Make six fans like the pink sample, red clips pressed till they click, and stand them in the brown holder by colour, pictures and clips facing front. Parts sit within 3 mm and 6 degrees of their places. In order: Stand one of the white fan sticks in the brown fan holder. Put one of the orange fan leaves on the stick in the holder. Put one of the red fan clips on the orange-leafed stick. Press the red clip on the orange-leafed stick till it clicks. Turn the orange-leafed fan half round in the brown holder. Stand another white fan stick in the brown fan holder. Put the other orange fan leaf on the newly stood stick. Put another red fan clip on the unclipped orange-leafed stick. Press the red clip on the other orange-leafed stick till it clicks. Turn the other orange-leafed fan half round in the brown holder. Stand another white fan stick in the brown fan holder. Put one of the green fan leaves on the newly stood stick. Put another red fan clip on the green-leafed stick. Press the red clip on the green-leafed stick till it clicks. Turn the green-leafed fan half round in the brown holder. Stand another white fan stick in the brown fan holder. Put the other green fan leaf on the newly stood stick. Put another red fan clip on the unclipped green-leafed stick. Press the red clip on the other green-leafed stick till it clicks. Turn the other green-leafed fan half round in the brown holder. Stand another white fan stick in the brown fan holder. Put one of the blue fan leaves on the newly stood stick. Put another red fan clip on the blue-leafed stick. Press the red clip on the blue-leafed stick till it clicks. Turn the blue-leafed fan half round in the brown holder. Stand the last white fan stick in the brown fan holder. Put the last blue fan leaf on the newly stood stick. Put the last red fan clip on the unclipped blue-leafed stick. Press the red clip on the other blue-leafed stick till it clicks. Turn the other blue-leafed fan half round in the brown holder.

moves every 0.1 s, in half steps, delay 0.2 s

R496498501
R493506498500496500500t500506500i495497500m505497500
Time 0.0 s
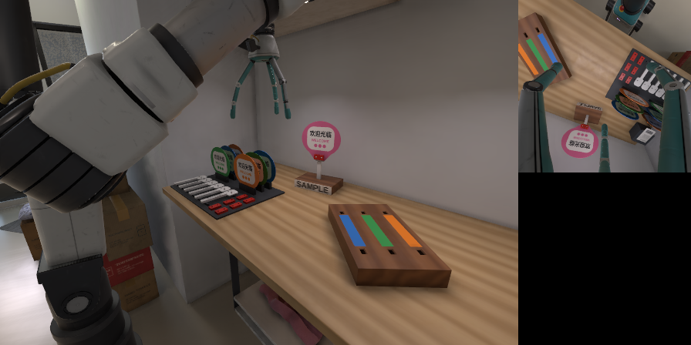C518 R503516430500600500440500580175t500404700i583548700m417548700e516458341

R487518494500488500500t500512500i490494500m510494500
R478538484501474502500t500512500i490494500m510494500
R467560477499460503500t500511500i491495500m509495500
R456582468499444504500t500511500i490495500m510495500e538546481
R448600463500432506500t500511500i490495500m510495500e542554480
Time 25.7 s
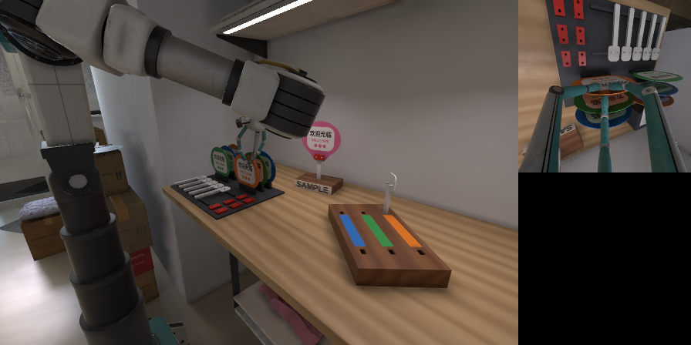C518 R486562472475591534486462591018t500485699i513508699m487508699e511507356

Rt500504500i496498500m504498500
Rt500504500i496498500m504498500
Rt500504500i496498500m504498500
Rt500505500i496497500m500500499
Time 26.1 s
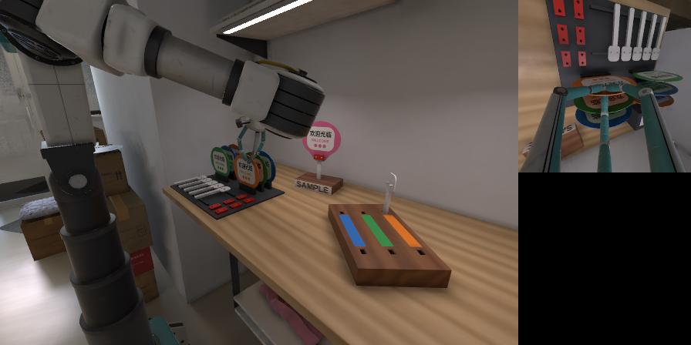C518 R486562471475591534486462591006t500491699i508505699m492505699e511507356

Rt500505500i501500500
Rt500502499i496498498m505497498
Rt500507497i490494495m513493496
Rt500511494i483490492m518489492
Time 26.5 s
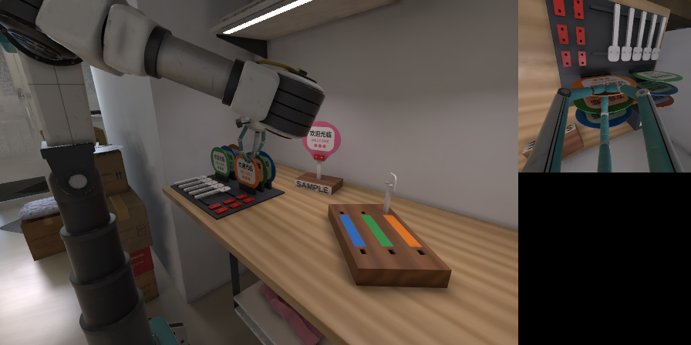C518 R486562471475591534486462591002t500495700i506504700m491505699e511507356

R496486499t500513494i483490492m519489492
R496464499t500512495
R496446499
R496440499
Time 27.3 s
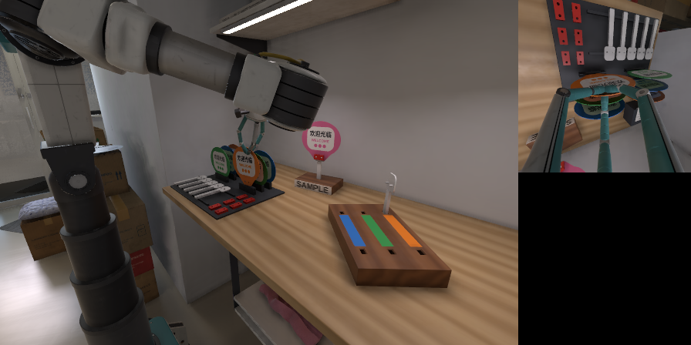C518 R486553471475591534486462591000t500495698i504502699m494503699e512504357

hold
hold
R510494486500504500500
R525490468500508500500e506486462
R550484441500514500500e509478425
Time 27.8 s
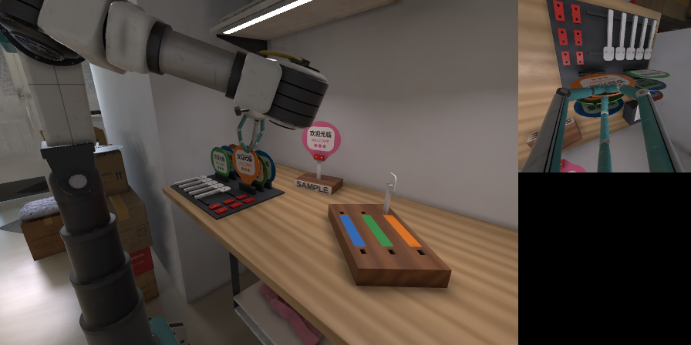C518 R486552471475591534486462591000t500495698i504502699m494503699e512503357

R572478417502518499500
R591472398502522499500
R603470386502524499500
R611468383502528499500
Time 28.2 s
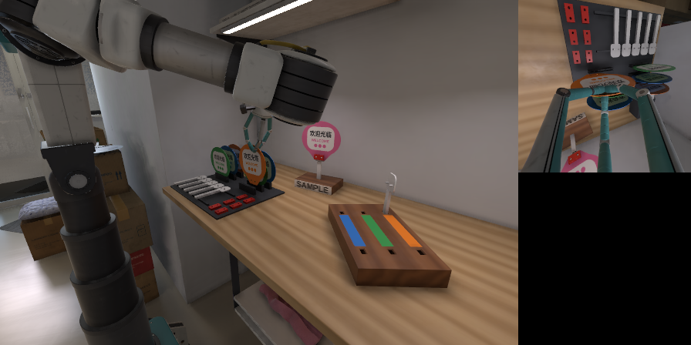C518 R494550463477591536492462592000t500495698i504502699m494503699e514500348

R618468385502530499500
R621468388502532499500
R625468393502534499500
R628470398501536497500
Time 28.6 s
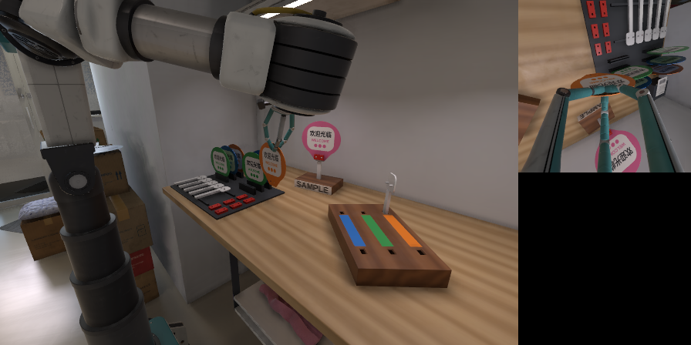C518 R513546445483590540506460592000t500495698i504502699m494503699e512495328

R632472403501536497500e475458420
R635472405501538497500e478460434
R635472406502538499500e479464442
R635472406502538499500e483468455
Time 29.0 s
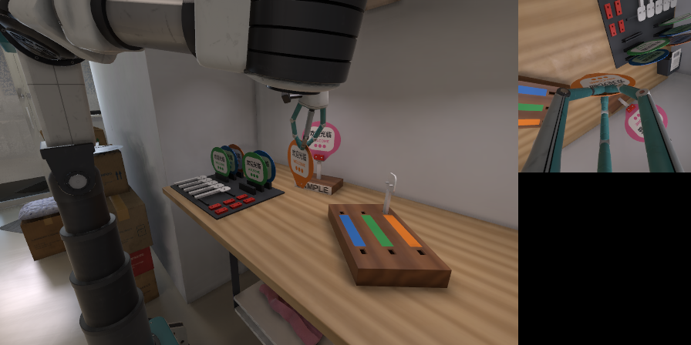C518 R534541429492590544523459588000t500495698i504502699m494503699e509488313

R635472406503538497500
R634472409503538497500
R627474413503536497500
R615478426501530497500
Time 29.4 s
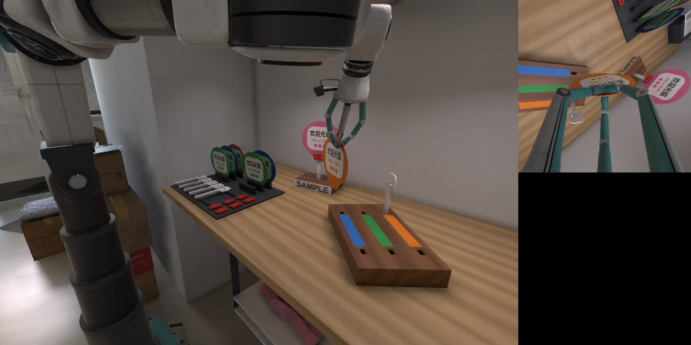C518 R556538414501589546541458581000t500495698i504502699m494503699e506483305

R601484441501524497500
R578488463499516498500
R556492479
R531494492
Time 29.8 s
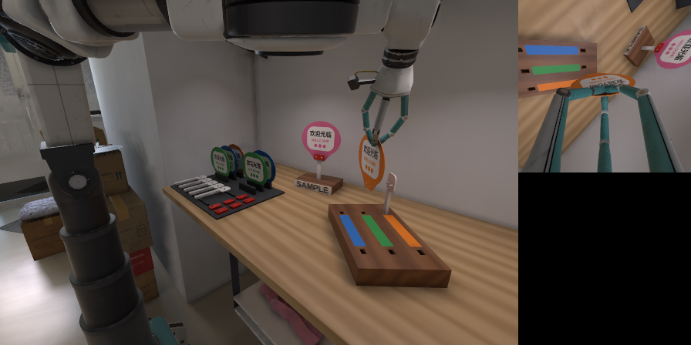C518 R576535403509588546553457573000t500495698i504502699m494503699e505481303

R513496496
hold
hold
R496496501502502499500
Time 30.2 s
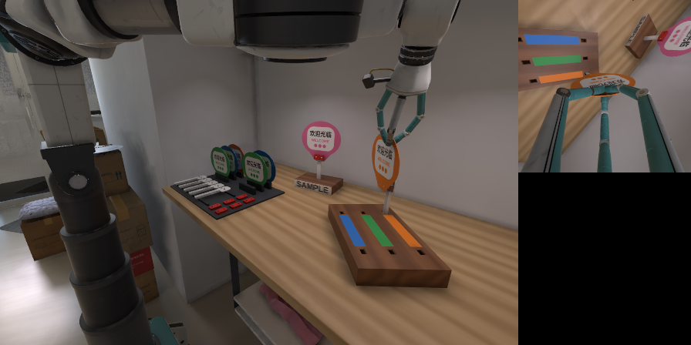C518 R582534401510589545555457572000t500495698i504502699m494503699e506482306

hold
hold
R496496499500500500500
hold
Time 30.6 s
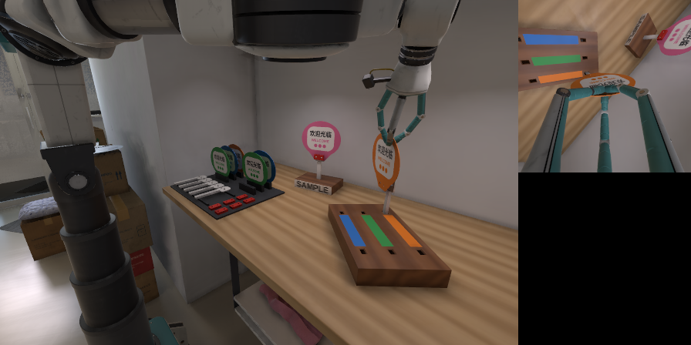C518 R582534401511588546555456571000t500495698i504502699m494503699e506482305

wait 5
R504498501
R513496500
R517496501
R517496501
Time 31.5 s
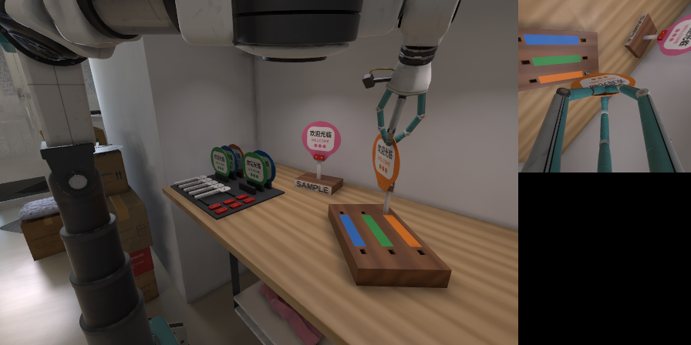C518 R582534401511588546555456571000t500495698i504502699m494503699e506482305

R515498501
R515498499
R513498500
R509498501
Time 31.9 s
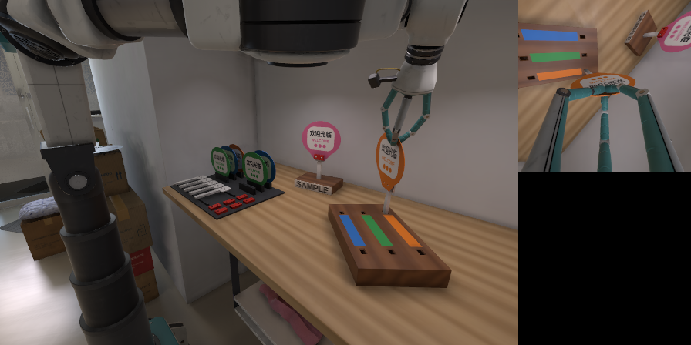C518 R585534401511588546555456571000t500495698i504502699m494503699e507482308

R506498500
R504498499
R505498496
R505496496
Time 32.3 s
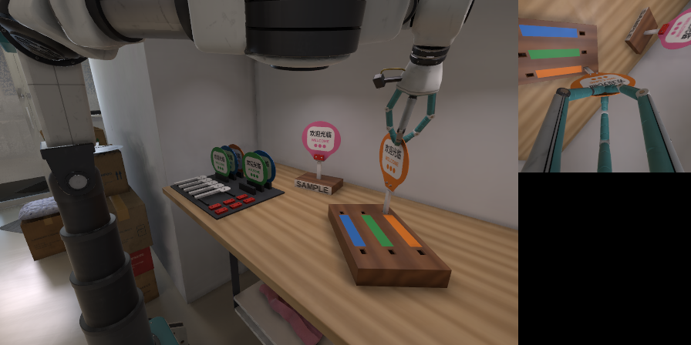C518 R587534401511588546555456571000t500495698i504502699m494504699e508483310

R506496498
R505494503
R503494503
R503496501
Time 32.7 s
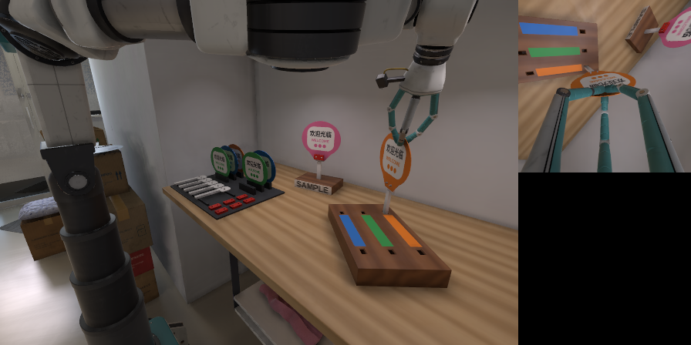C518 R589534400511588546555457571000t500495698i504502699m494504699e509483310

hold
hold
R498496501
hold
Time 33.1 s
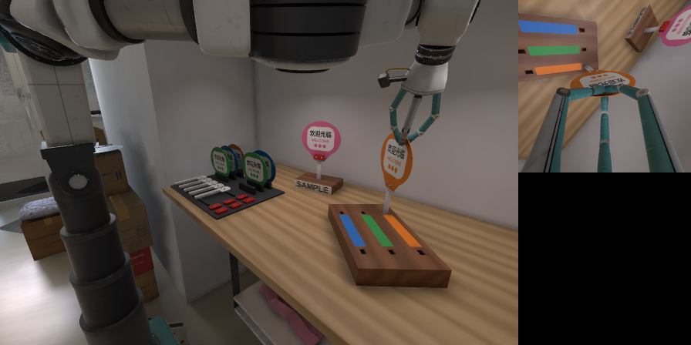C518 R590534400511588546555457571000t500495698i504502699m494504699e509483311

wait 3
Rt500509496i486492493m515491493
Rt500501498i495498497m506496496
Rt500492500i506504500m496502499
Rt500489501i510506501m492505500
Rt500490502i510507502m492506501
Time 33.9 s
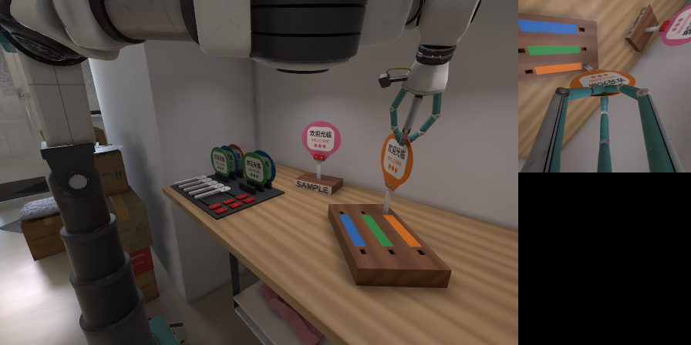C518 R590534400511588546555456571000t500494698i505502698m493503699e509483312

Ri506504501m494504501
Rt500499500i501501500m498501500
hold
Rm501499500
hold
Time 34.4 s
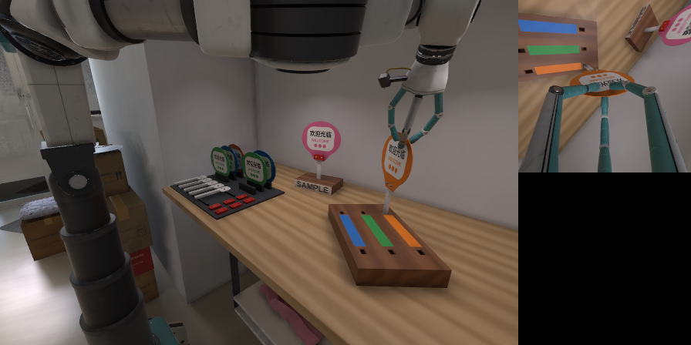C518 R590534400511588546555456571021t500483699i514508699m485508699e509483312

hold
R497478491
R496460480t500497500i503502500m497502500
R487442473499496498500t500493500i506504500m493504500
R473440471497490499500
R446460484494478496500i504502500
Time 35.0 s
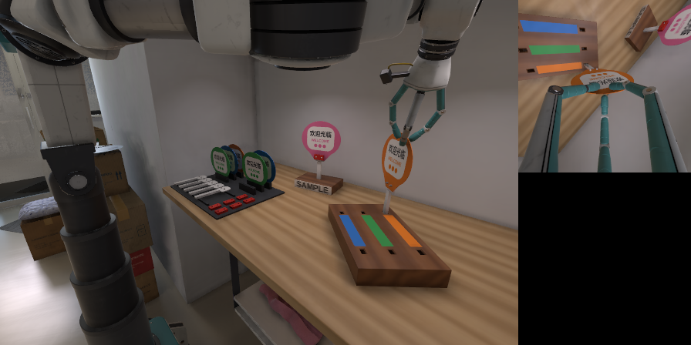C518 R590531399511588546555456571023t500482699i516509699m485509699e509483311

R417490502492466494500
R386524523489454491500
R363546539486446490500e483494468
R349560546485440488500e485500473
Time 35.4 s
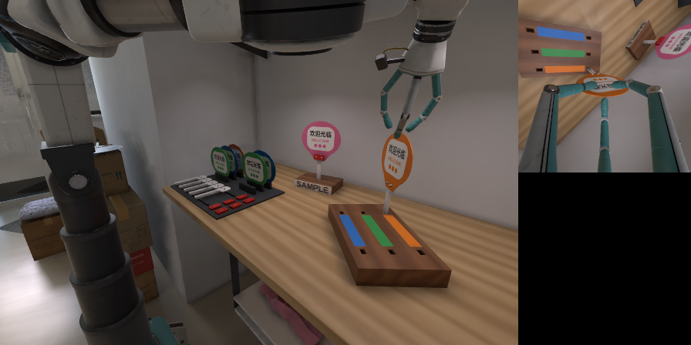C518 R582526397508589544545457578035t500477699i521512699m479512699e507480307

R342566551485436488500e487504479
R339568549485436488500e492512490
R339566549484434489500e497516499
R338566552484434489500
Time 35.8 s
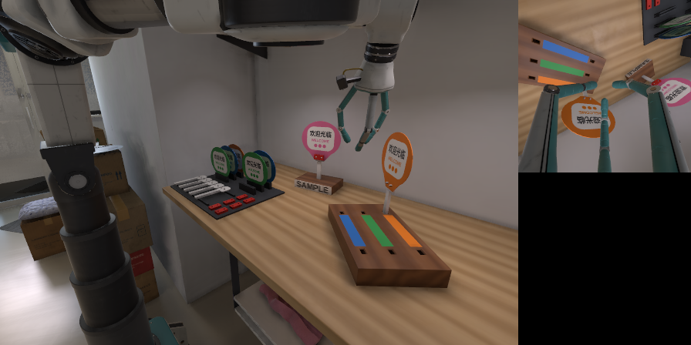C518 R559536403501592538515462591035t500476699i521512699m479512699e504480302

R339564554484434489500
R337568554484436489500
R338568552485436488500
R338570552485436488500
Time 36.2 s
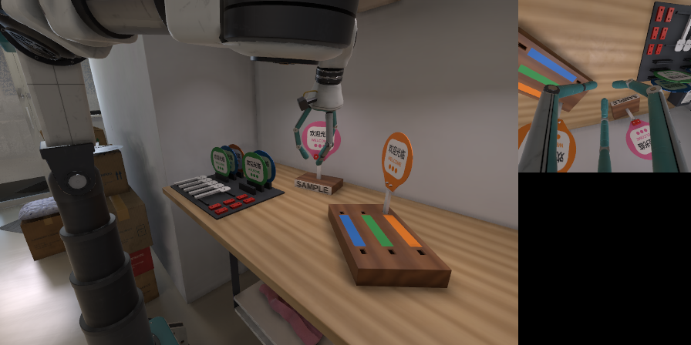C518 R533547411495596529479471593035t500476699i521512699m479512699e505483303

R338570552485436488500
R339570554485436488500
R339572554484436489500e518568597
R338572552484436489500e514570611
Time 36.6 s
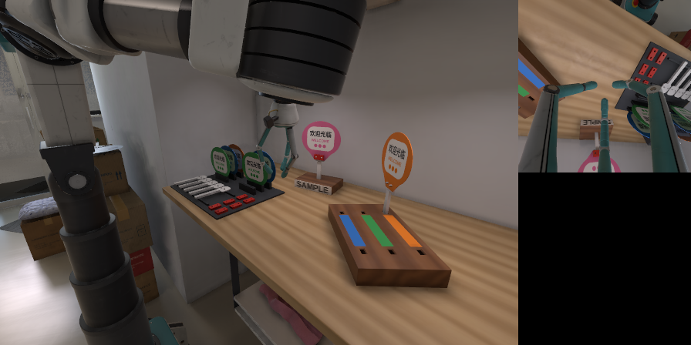C518 R508558418493598519447481582035t500476699i521512699m479512699e508491312

R338570552485436488500
R340568551485438488500
R349568548487442487500
R372570540488450489500
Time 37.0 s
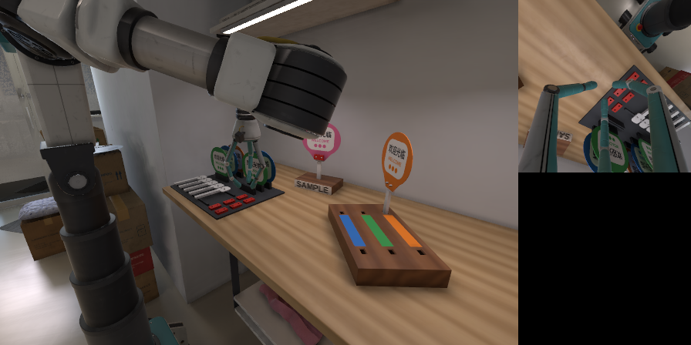C518 R484570426495600508420491560035t500476699i521512699m479512699e510502330

R399572532491462492500
R435566520494474496500
R461554509
R482534504
